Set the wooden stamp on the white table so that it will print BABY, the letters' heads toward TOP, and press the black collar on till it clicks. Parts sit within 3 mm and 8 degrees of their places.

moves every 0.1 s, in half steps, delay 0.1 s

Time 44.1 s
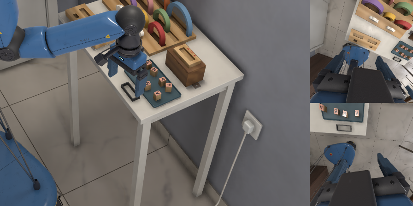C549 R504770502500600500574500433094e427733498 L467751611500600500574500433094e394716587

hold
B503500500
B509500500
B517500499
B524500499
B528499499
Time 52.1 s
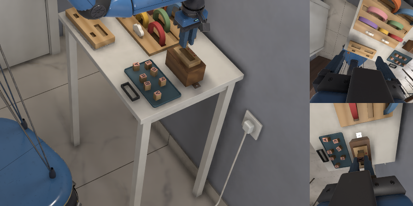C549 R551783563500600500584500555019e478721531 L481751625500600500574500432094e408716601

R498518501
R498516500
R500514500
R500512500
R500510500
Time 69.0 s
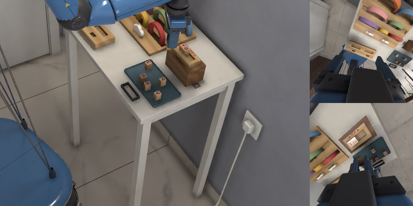C549 R540779558500600499504499400019e467727526 L481751625500600500574500432094e408716601

R544498498500580500500
R540500495500578500500
R538502496500574498500
R531504497500560498500
R523504497500546500500
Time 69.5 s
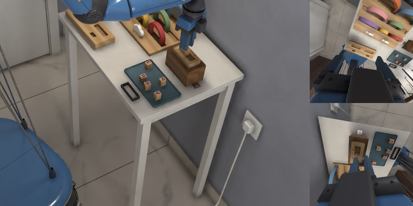C549 R552780557499600500434500425019e477722528 L481751625500600500574500432094e408716601

R513508497500530500500
R508510500500516498500
R502508500
R500502500500502500500
hold
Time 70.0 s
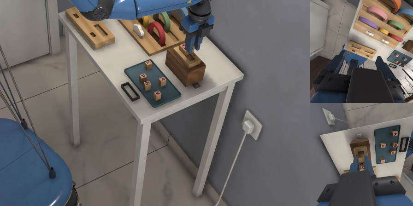C549 R556782556500600500417500445019e480720528 L481751625500600500574500432094e408716601

hold
hold
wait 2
R498508501
R495516503
R497520503
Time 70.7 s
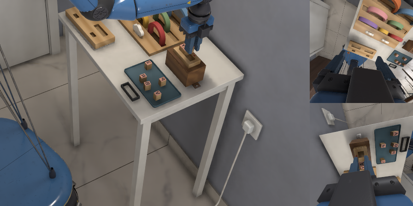C549 R555783556500600500416500445019e481720529 L481751625500600500574500432094e408716601

R498520501
R500516500
R498514500
R500512500
R500510500
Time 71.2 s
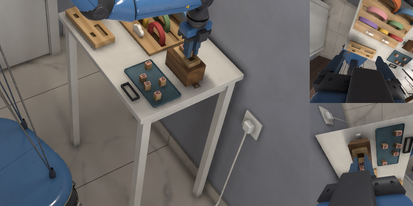C549 R555788557500600500416500445019e481720529 L481751625500600500574500432094e408716601

R498510500
R498504501
hold
R498500501
hold
hold
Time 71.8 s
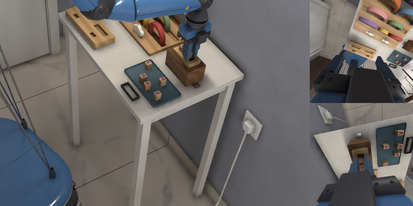C549 R555790557500600500416500445019e481720529 L481751625500600500574500432094e408716601

hold
R500500500500500500511
hold
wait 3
R500500500
R500492500
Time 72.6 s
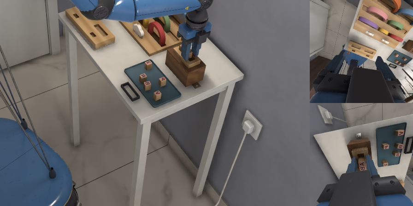C549 R555790557500600500416500445030e481720529 L481751625500600500574500432094e408716601

R498480500
R493474494
R481472485500504502500
R464478471500508502500
R442486456500510500500
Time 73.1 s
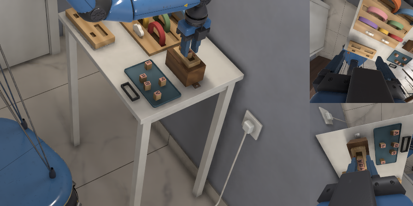C549 R553785556500600500416500446030e478721528 L481751625500600500574500432094e408716601

R425492444500514500500
R420498438500516500500
R424506439500514500500
R429518444500514502500
R442530456498512501500
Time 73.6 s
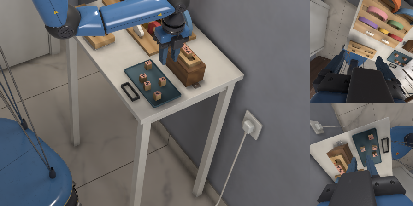C549 R534783541501600501410501457030e457730518 L480751624500600500574500432094e408716601

R458540468498508501500
R474546480500504500500
R484552488500502500500
R493544494
R498530500
